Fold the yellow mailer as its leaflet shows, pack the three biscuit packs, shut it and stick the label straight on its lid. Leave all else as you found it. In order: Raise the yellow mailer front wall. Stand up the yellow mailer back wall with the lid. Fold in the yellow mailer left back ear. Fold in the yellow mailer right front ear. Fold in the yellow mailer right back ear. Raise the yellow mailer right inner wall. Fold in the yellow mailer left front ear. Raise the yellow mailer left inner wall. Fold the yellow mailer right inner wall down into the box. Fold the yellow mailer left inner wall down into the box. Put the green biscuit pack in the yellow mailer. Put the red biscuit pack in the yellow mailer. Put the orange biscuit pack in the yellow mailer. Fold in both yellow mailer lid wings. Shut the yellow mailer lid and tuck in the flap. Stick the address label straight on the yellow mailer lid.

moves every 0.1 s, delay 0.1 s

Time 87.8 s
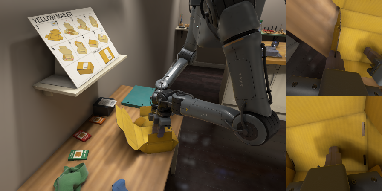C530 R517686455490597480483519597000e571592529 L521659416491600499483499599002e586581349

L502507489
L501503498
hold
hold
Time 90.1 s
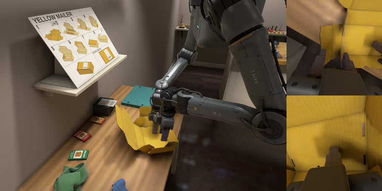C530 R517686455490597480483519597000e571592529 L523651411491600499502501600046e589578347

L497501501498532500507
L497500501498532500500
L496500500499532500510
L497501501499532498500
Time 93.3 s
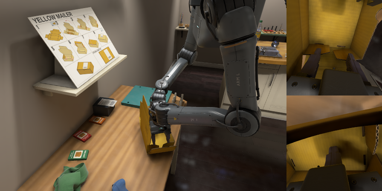C530 R517686455490597480483519597000e571592529 L522671422508600501599492515056e580590367

L498510500499498507500
L500510499500498505500
hold
hold
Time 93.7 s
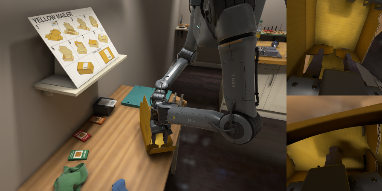C530 R517686455490597480483518597000e571592529 L520672422499600500598501517049e572588356

R500502499
R500493500
R501473503500500503500
R502456508502501506500
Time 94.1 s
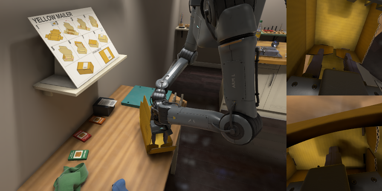C530 R517683455490597480483518597000e572592530 L520672422499600500598501517050e573588356

R500450509504501507500
R494450507504501506500
R482456503504501504500
R471465499505500502500
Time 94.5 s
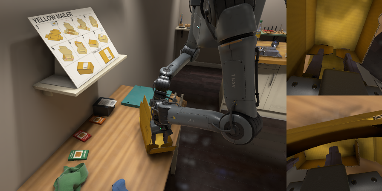C530 R515661458480597485483512598000e577590538 L520672422499600500598501517050e572588356

R459478493504500500500
R455492491503500498500
R460499492
R469502495501500498500
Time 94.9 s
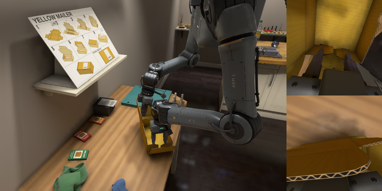C530 R495654454481598490483507598000e570594520 L520672422499600500598501517050e572588356

R472503497501500498500 L503510498
R478502497
R507497508500500502500e506500511
R537492521499500504511e531499538
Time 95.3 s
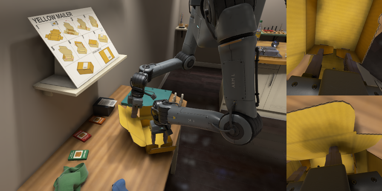C530 R489653455482598490483507598000e566594516 L520672422499600500598501517050e572588356

R548493533499501505500e539493556
R542494540499501506530e534485564
R532497548499500506500
R521500553499500505536
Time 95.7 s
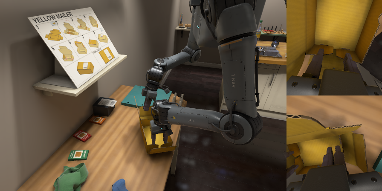C530 R505651469475596489483507598015e578591536 L520672422499600500598501517050e572588356

R505501557499500504500
R492503557499500504514e510477536
R483513553500500503500e500481528
R481526545502500503500
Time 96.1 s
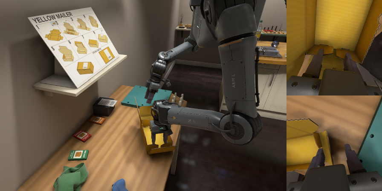C530 R506652494468594488483507598050e586579558 L520672422499600500598501517050e573588356

R484539526504500504500
R491546509505500504500
R496531500
R499510499
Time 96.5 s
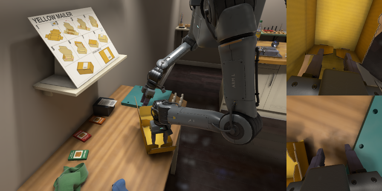C530 R499669504463593493483501598050e582579559 L520672422499600500598501517050e572588356

R501501500501500500500
hold
hold
R504501479499501502500
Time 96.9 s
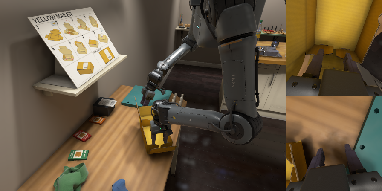C530 R500670504463593494483500598050e582579559 L520672422499600500598501517050e572588356

R508502459499501504500
R510498455499500505500
R508492463499500506500
R507489468497500507500e497504493
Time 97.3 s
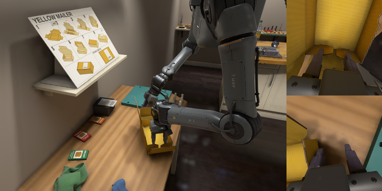C530 R503668486457590492483500599050e582583552 L520672422499600500598501517050e572588356

R505488471495500507500
R504490476493500505500
R504494478491500505500
R504500482490501505500
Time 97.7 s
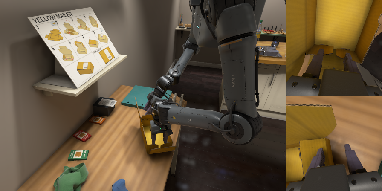C530 R505664475448584484483509598050e583584550 L520672422499600500598501518050e572588356

R503505485489501504500
R503508488489501504500
R502510491490501504500
R502513493491501504500
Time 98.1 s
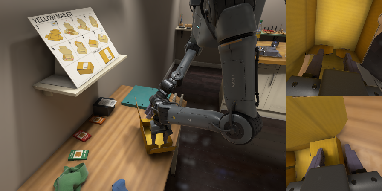C530 R506666470443578473484522596050e586584549 L520672422499600500598501518050e572588356

R502513495491501504497
R502513497492501504500
R501512498494501504490
R500512500497501502500
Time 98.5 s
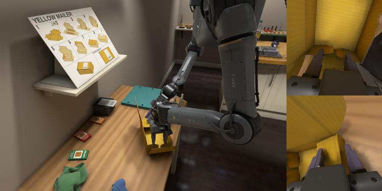C530 R506672468437569464484534593041e588585547 L520672422499600500598501518050e572588356

R500512502500501501492
R500512503506500502500
R501513502512500503500
R501511503518501504500e497509481
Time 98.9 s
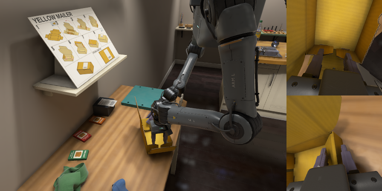C530 R506676469435569468483529594033e587586544 L520672422499600500598501518050e572588356

R500508503523501505500
R499505504525500504500
R500503505524500503467
R500502504515501502500
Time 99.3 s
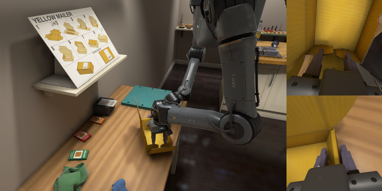C530 R506679469430571494483491598033e586591531 L520672422499600500598501518050e572588356

R500502505
hold
R501501500502500500500 L500500502500500500500
hold
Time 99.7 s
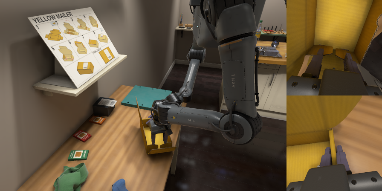C530 R506679470429570494482491598014e586591531 L520671422499600500598501518051e572588356

R500501499503501500500
L501500500
hold
R500502501502500500500 L501499500
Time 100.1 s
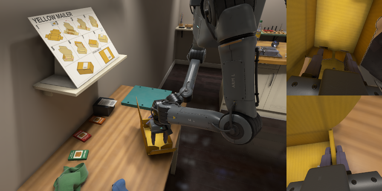C530 R506679469429570494483491598014e586592531 L520671422499600500598501518051e572588356

R500503501500500500500 L500497500
R500504501498501499500 L500495500
R500504501496501499500 L500494500
R500505501496500499500 L500496500
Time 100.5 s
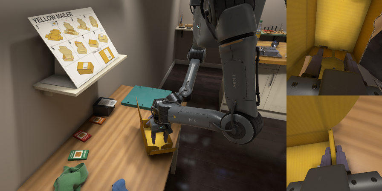C530 R506679469430571491483496599013e587591532 L520669422499600500598501518051e574588357

hold
L500500500
hold
hold
hold
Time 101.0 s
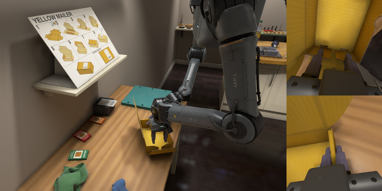C530 R506679469430571489483498599013e587591533 L520669422499600500598501518051e574588357

hold
L500500501
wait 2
R499505502501500500506 L502499495501501499514
R499504502 L503498491501501499515
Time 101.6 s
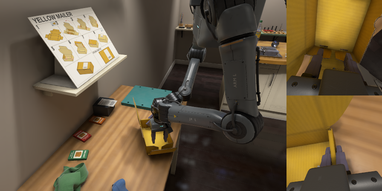C530 R506679469430571489483498599013e587591533 L520669422500600501599500517051e575588357

R499504502501501500500 L502502491
L500506493500500500512
L501507496
L501507499
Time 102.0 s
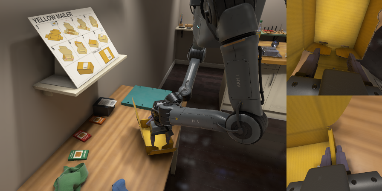C530 R506679469430571490484498599013e587591533 L521670418500600501599500517066e576587356

L500506501
R499504501500500500500 L501507501500500500496
R499505501 L502509502
R499506501 L502509501
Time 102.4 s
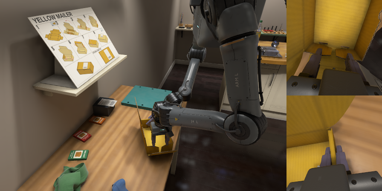C530 R506679469430571490484498599013e587591533 L521671419499600501599500517058e575587355

R499508502
R499510502
R499512502501501500506 L503509501
R499514502
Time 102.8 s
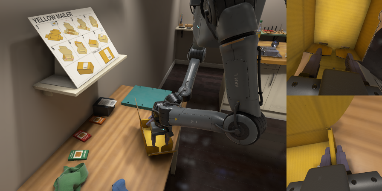C530 R506680469430571489484499599014e587591532 L521671419499600500599501517057e574587355

R500514502
R500513502
R500512502
R499512502
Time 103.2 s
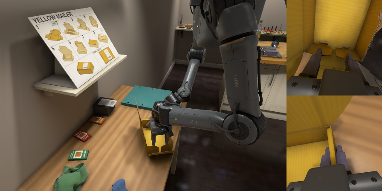C530 R506682469432572490484498599014e586591532 L521671419499600500599501517057e574587355

hold
R499511502
R499511502500500503500
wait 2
R499507502500500503490 L503498501
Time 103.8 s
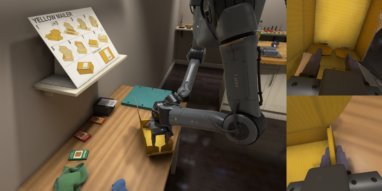C530 R506682469432573490484498599013e586591532 L521671419499600500599501517057e574587355

R498504501 L503487501500498500481
R498503501 L501477502500487504500
L500473503501475508462
L501474502501470509500
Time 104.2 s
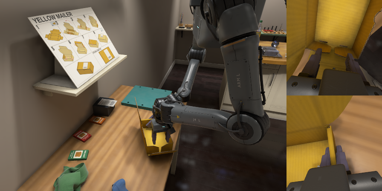C530 R506682469432573490484498599013e586592532 L521666420497600500597503525055e577586354

L500477499502469508484
L500482492505469507500
L501487487507469506507
L500490483508469505500
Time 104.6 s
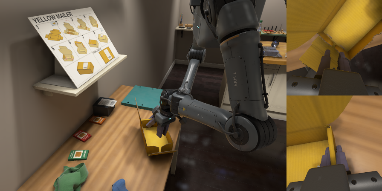C530 R506682469432573490484498599013e586591532 L522655419485599500573511567021e569580340

L499491480509469505514
L500493475509469506500
L500495470508469506525
L501499463508469506500e511475478
